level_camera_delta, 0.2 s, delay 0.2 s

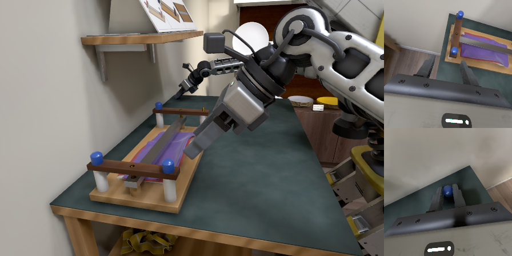R -82 323 1189, -64 68 35, 47 0 88, 23. L 4 172 351, -65 74 16, 23 0 97, 60. Base. Camera 342, -1 39 92, 100 3 0

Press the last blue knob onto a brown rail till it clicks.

R514475486500499500477 L500500500
